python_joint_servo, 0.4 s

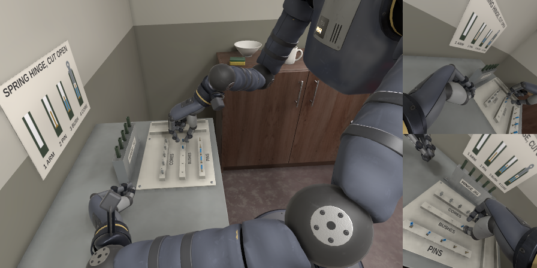R joints 15 17 -46 116 -9 -86 49, 467 -67 50, 9 0 -100, 100 -3 9, 4, tips 15 33 125, 16 60 125, 6 44 74, -10 40 66, -21 39 59. L joints 44 30 -51 45 135 -63 -26, 592 139 67, -37 -86 -34, -92 40 0, 0, tips 14 -39 123, 22 -48 125, 4 -49 125, -12 -51 122, -28 -53 110. Torso joints 790. Base. Camera 436 547 499, -4 -81 -58, -100 7 -3
right.servo_j([0.258, 0.303, -0.795, 2.033, -0.155, -1.504, 0.861])
right.gripper.move(0.004)
right.move_thumb(0.015, 0.033, 0.125)
right.move_index(0.016, 0.060, 0.125)
right.move_middle(0.006, 0.044, 0.074)
right.move_ring(-0.010, 0.040, 0.066)
right.move_little(-0.021, 0.039, 0.059)
left.servo_j([0.763, 0.522, -0.888, 0.792, 2.362, -1.106, -0.458])
left.gripper.move(0.000)
left.move_thumb(0.014, -0.039, 0.123)
left.move_index(0.022, -0.048, 0.125)
left.move_middle(0.004, -0.049, 0.125)
left.move_ring(-0.012, -0.051, 0.122)
left.move_little(-0.028, -0.053, 0.110)
torso.move(0.790)
base.move(0.000, 0.000, 0.000)

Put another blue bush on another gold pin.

right.servo_j([0.247, 0.317, -0.816, 1.998, -0.167, -1.458, 0.891])
right.move_thumb(0.015, 0.034, 0.125)
right.move_index(0.015, 0.061, 0.126)
right.move_ring(-0.010, 0.040, 0.065)
left.servo_j([0.763, 0.523, -0.889, 0.795, 2.362, -1.105, -0.457])
left.move_thumb(0.014, -0.042, 0.123)
left.move_index(0.022, -0.051, 0.125)
left.move_middle(0.004, -0.049, 0.124)
left.move_little(-0.027, -0.054, 0.110)
